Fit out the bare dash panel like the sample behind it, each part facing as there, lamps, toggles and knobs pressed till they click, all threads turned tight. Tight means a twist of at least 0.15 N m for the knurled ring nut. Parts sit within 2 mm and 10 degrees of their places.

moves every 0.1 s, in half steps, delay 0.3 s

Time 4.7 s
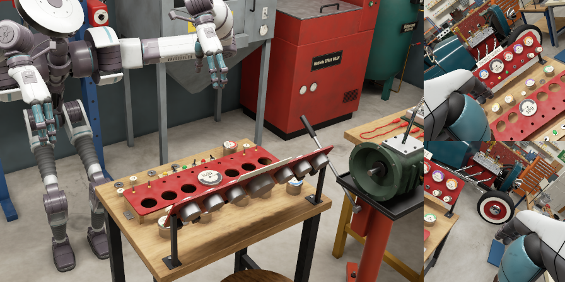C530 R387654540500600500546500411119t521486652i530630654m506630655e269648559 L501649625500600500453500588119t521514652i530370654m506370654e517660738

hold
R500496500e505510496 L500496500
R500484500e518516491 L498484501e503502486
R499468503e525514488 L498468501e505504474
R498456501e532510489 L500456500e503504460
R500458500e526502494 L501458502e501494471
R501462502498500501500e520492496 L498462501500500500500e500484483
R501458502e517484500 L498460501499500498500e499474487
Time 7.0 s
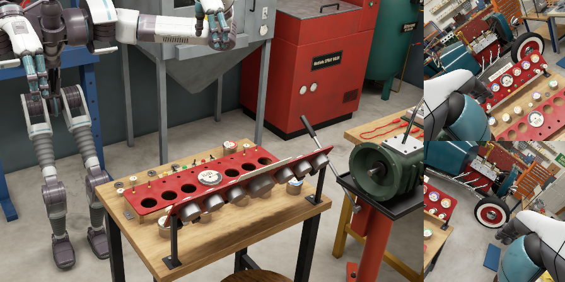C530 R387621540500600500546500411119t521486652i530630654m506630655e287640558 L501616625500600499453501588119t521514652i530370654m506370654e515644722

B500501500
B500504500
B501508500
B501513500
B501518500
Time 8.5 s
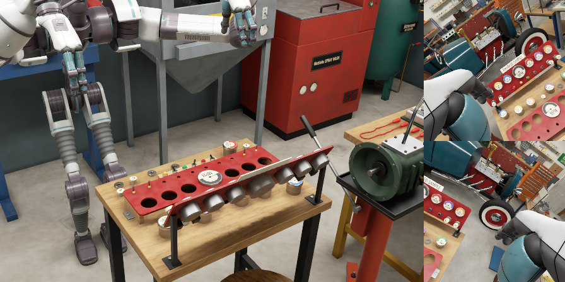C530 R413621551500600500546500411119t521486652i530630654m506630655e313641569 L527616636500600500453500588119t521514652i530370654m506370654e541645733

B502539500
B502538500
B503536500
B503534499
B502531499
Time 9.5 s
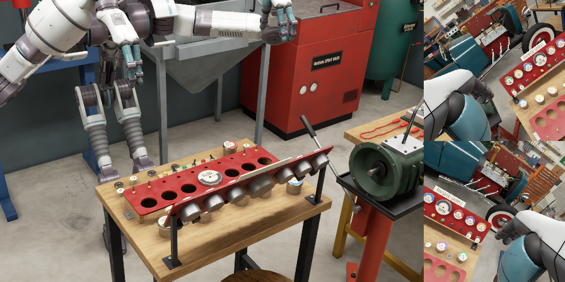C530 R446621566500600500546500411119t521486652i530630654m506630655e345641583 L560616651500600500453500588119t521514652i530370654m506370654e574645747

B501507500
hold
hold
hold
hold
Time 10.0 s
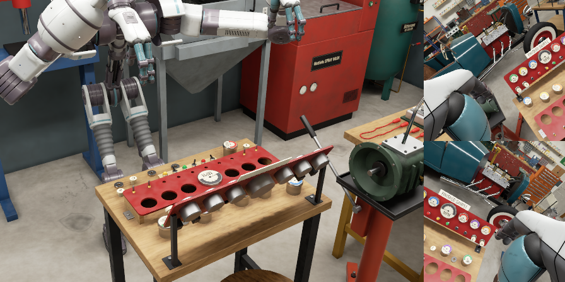C530 R451621568500600500546500411119t521486652i530630654m506630655e350641586 L565616653500600500453500588119t521514652i530370654m506370654e579645750

hold
hold
Li499500500m500502500
Li497500500m500524498
Li495500500m500553482
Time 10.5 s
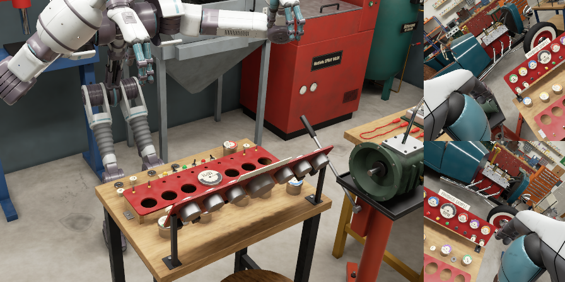C530 R451621568500600500546500411119t521486652i530630654m506630655e350641586 L565616653500600500453500588119t521514652i530370654m506370654e579645749

Li493500499m502566454
Lm503547449
Lm502520465
Lm501505486
Lm500502492
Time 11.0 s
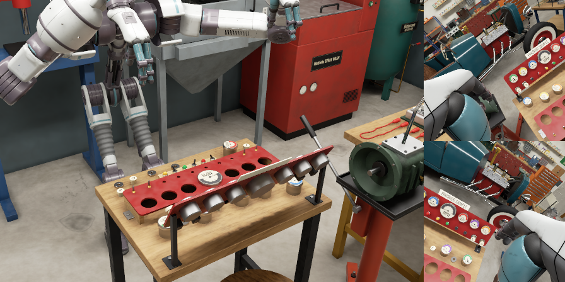C530 R450621568500600500546500411119t521486652i530630654m506630655e350641586 L564616653500600500453500588086t522514652i523374654m508441612e579645749

Lm500500494
Ri499500500m500498500
Ri497500500m500476498
Ri494500500m500446482
Ri493500499m502434454
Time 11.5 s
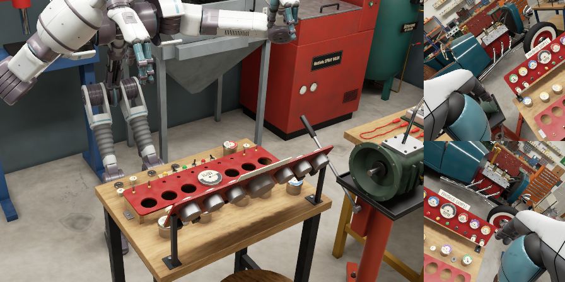C530 R450621568500600500546500411119t521486652i530630654m506630654e350641586 L564616653500600500453500588083t522514652i522374654m508446593e579645749

Rm503453449
Rm502480464
hold
Rm500499492
Ri499499500m500500494 Li500501500
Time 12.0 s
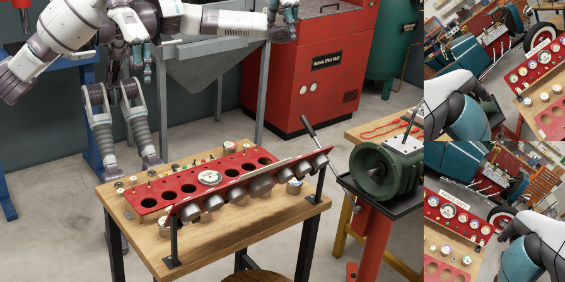C530 R450621568500600500546500411084t521486652i522626654m508555602e350641586 L564616653500600500453500588083t522514652i522374654m508445593e579645749

R498510501500498500500t500503501i499496501m500500496e486498501 L495512498500508500500t500497501i500504501e500500515
R493524505500496500500t500507501i500494500e464496506 L484532493500520500500t500493501i500506500e501498536
R488544507500492500500t500510501i500493499e441498509 L473558487500534500500t500490501i500506499e499512552
R483560511499488498500t500511500i500492499e438518512 L464580484498546501500t500489501i500507499
R480574510499486498500t500510500i500492499e437538514 L458594480498556501500t499490500i499508499
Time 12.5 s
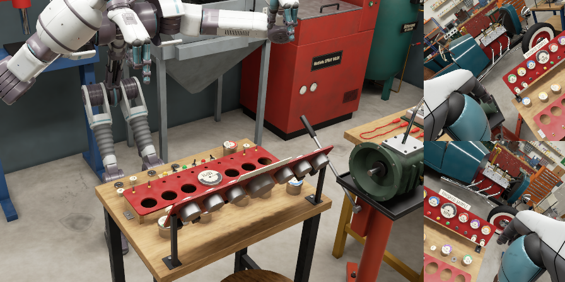C530 R450623568500600500548500412077t522490653i521620656m508554593e347640586 L563619652500600500459500591077t522511653i522381656m508445593e579644753

R480584510499486498500t500510500i500491500e442548517 L456600477499560503500t499490500i499509500
R480586510499486498500t500510500i500490495 L455602475501560502500t500489500i500510496
R479588513499484498500t500509499i501489490 L454604477499560503500t500491499i501510490
R477586513499484498500t500510493i502490485 L454602477498560501500t501490493i502510485e491558493
R478586515499484498500t502512485i503491486 L455602479498560501500t502490486i503509485e489564483
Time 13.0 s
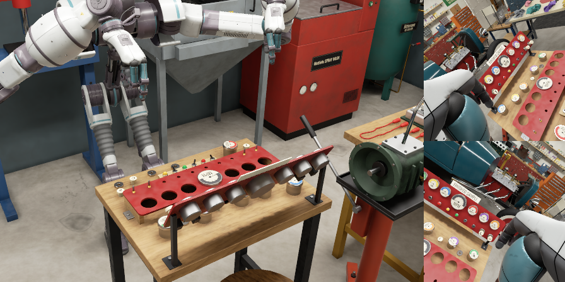C530 R446640571501600499556499417055t522505653i521607654m508554593e335646589 L554640647501600500499500600055t521495653i521393655m508445593e578651761

R479586513499486498500t502510482i502492491 L454602477501560502500t502490483i502509491
R481588512499484498500t502507487i501497496 L457602478501558502500t502494487i501503496
R479588513499484498500t500505494i500497499 L456602477501556502500t501495493i501503499
R479586513499484498500i500497500e439528535 L456602477500556500500t500496497i500503500
R477586513499486498500e439522537 L460598480500554500500
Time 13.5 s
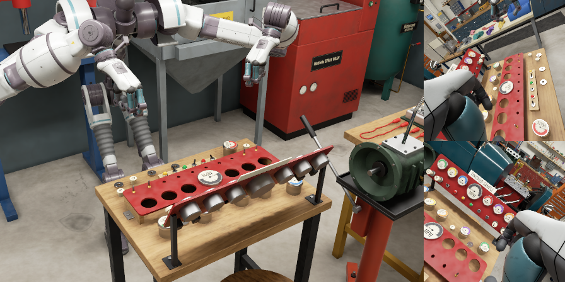C530 R440664574502600497568496427028t524523635i525589635m508554593e317661598 L541668641500600499555500583029t524477636i525411635m508445593e575669758

R479586513499486498500t500502500 L463592483500548500500t500498500
R479586513499486498500 L471576486500538500500t500497500
R479586513499484498500t501504499i501496499m500500499 L481558490500526500500i500502499m500500499
R479586513499484498500t500501500i500501500m501500500 L491534495500514500500t501495499i501505498m500500496
R479586513499484496500t500502500i500499500 L496514500500506500500t500499500i500499500m500501500
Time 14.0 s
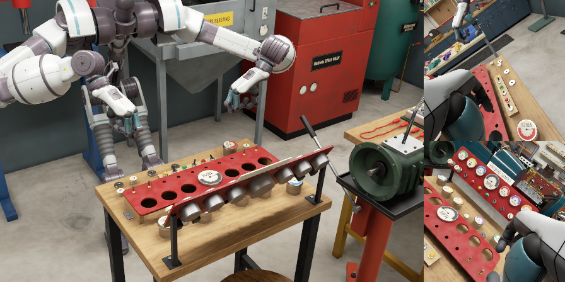C530 R436684577504600496577495436023t524527633i525586635m508554593e305666605 L532691636500600499584501554023t524473633i525414635m508445593e572680749

R479586513499486496500i500502500m500500501 Lm500500501
R477586513499486498500i500501500e460504533
R480588514499486498500e466502529
R481586512499486498500
R483580511499486498500
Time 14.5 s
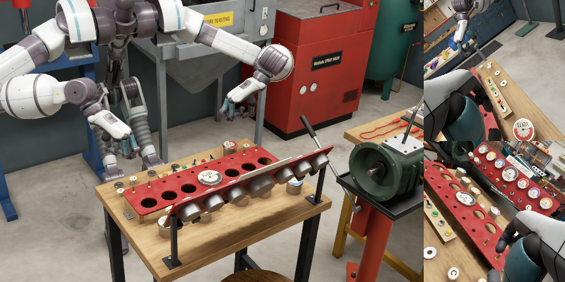C530 R430709581506600496585493448019t524530633i525586635m509554593e292671616 L530697636500600499589501546020t524470633i525413635m508446593e570684746

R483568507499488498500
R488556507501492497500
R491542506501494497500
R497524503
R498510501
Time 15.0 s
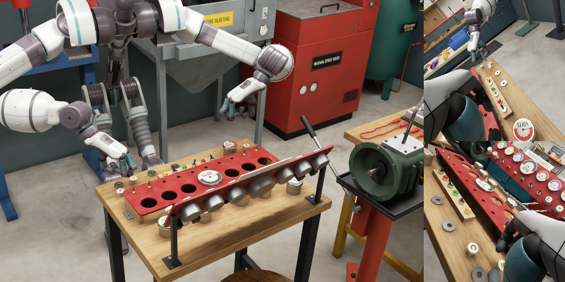C530 R426728583508600496590491458020t524530633i525587635m508554593e286673622 L530697636500600499589501546020t524470633i525413635m508445593e570685746

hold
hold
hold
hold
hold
